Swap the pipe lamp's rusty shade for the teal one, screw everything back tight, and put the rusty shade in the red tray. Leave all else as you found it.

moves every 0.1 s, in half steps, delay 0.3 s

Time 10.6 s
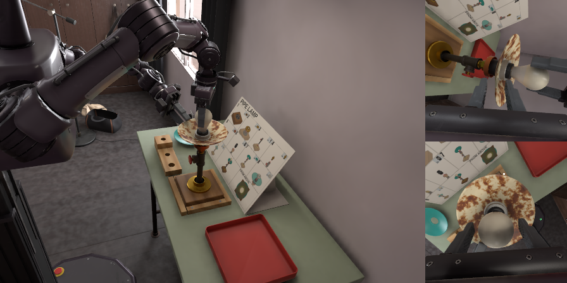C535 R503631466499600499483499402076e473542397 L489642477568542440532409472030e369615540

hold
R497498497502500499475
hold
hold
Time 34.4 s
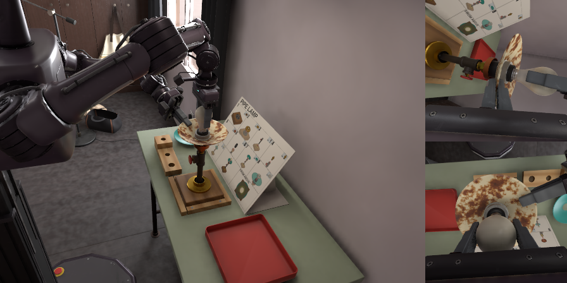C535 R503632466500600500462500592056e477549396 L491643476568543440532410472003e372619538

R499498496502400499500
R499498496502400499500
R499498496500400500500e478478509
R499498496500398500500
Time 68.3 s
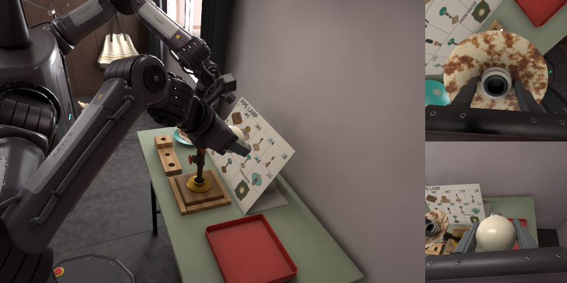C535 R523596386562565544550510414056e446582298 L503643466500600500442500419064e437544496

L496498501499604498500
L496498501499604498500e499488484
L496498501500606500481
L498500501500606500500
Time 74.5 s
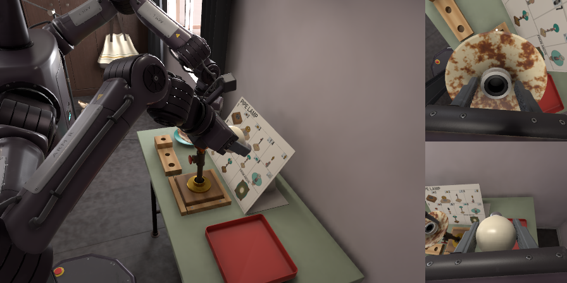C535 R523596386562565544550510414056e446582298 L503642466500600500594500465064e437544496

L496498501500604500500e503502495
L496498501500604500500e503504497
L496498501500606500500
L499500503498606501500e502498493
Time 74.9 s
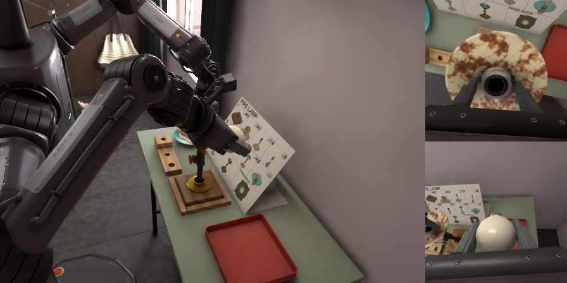C535 R523596386562565544550510414056e446582298 L503642466500600500539500408064e437544496

L498498501498606501500e504506501
L496498501499604498500e504506501
L496500501499604498500e501502497
L496500501500606500500e503502495
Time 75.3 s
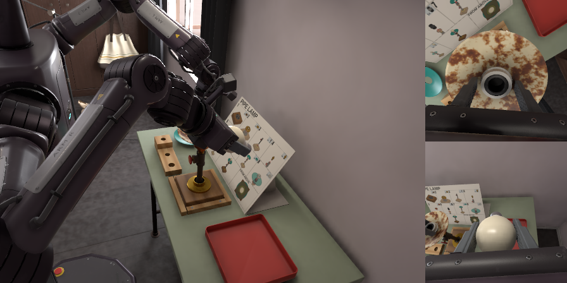C535 R523596386562565544550510414056e446582298 L503642466500600500460500409064e437543496

L496498501500606500500e504504494
L498498501500604500500e505506496
L498498501500604500500
L496498501500606500481e498488482
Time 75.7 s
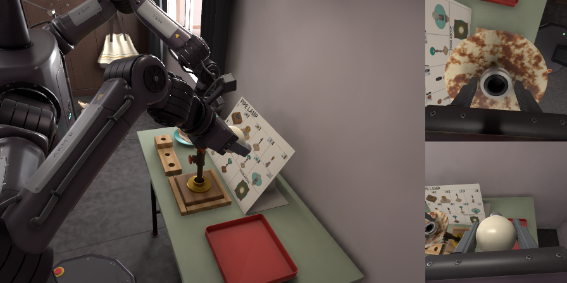C535 R523596386562565544550510414056e446582298 L503642466500600500406500467064e437543496

L496498501500606500500
L496498501498598501500
L496498501500558500500
L496500501500518500500
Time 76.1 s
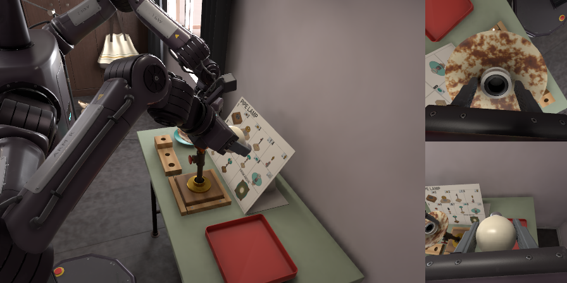C535 R523596386562565544550510414056e446582298 L503642466500600500411500546064e436541494

hold
hold
hold
hold
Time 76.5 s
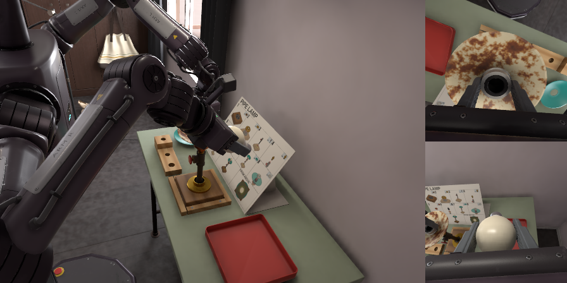C535 R523596386562565544550510414056e446582298 L503642466500600500441500581051e435539491

L496500501500456500500
L496500501500412500500
L497500503500398500500
L497500503500398500500
L496500501500398500500
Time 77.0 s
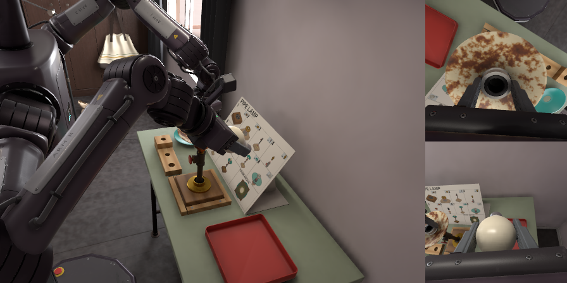C535 R523596386562565544550510414056e446582298 L503642466500600500424500565051e436539492

L496500501500398500500
L497500503500396500500
L497500503500396500500
L496500501500398500500
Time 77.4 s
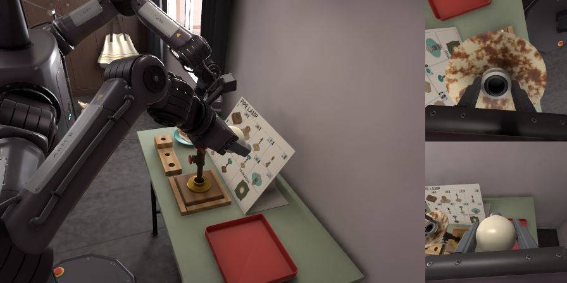C535 R523596386562565544550510414056e446582298 L503642466500600500400500492051e437545497

L496500501500398500500
L497500503500398500500e509518503
L496500501500398500500e505506496
L494500502500398500500e506502492
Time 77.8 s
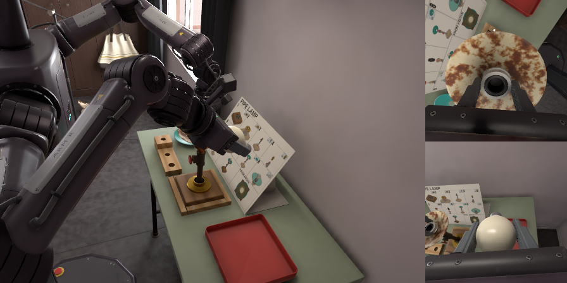C535 R523596386562565544550510414056e446582298 L503642466500600500436500423051e439551502

L494500502501398502500e504504494
L496500501501398502500e505500490
L496500501500398500500e504500492
L496500501502398499500e503502495
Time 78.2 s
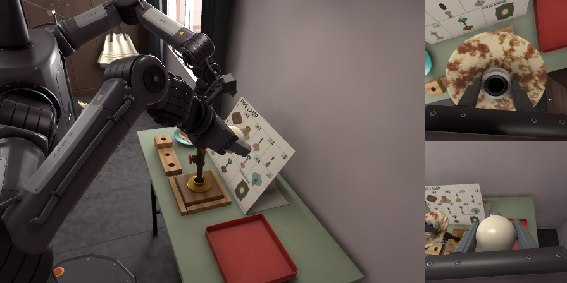C535 R523596386562565544550511414056e446582298 L503641466500600500509499400051e439552503

L496500501500398500500e504500492
L496500501500398500500
L496500501501398502500e503502495
L496500501501398502500e503498491
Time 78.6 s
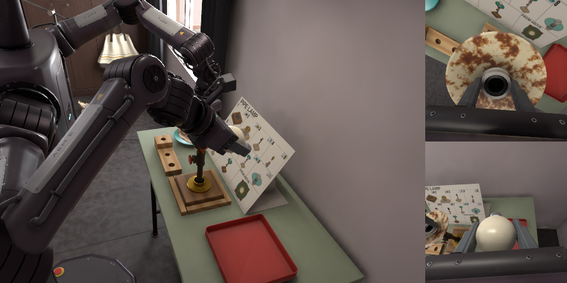C535 R523596386562565544550510414056e446582298 L503641466500600500577500437051e440552503

L496498501500398500500e504500492
L496498501500396500500e502498493
L496496501500398500500e504502494
L496494501500398500500e503500495
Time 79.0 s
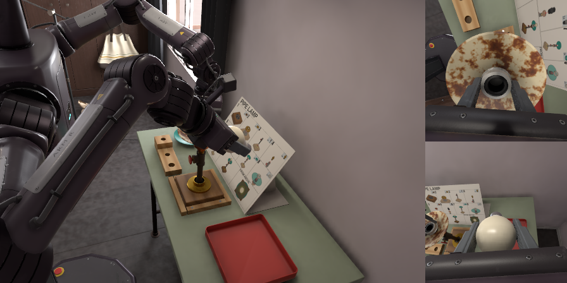C535 R523596386562565544550510414056e446582298 L503641466500600500599500511051e440552503

L496494501500398500500e503500495
L496494501500398500500e503500495
L498496501500404500500e503502495
L498496501500442500500
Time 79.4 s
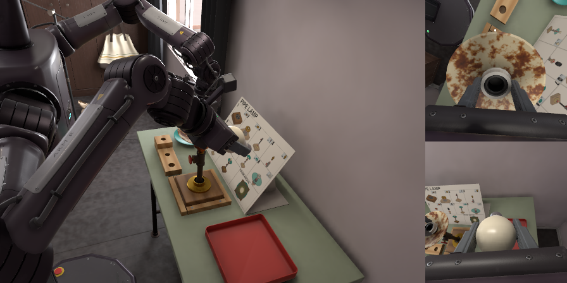C535 R523596386562565544550510414056e446582298 L503641466500600500562500578051e439552502

L496498501500480500500
hold
hold
hold
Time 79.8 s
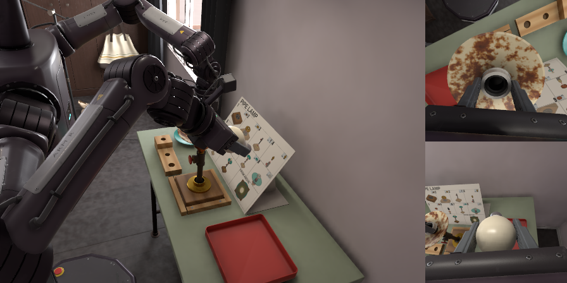C535 R523596386562565544550510414056e446582298 L503640466500600500511500599051e440552502

hold
L498476501500498500500
L497454503500496500500e489470487
L492454520498506501500e479458492
L488468540500518500500e475468508
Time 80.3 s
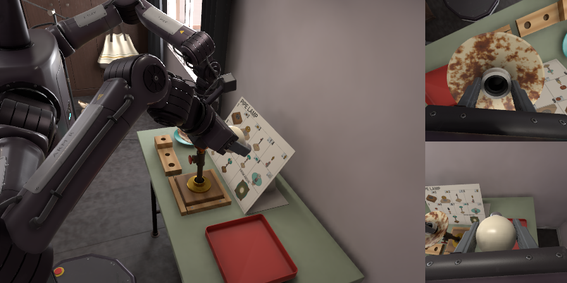C535 R523596386562565544550510414056e446582298 L503640466500600500511500599051e440552502

L486484553500528500500e478482518
L485498558500536500500e480492523
L485504558500538500500e482502529
L485504558500536500500e483500527
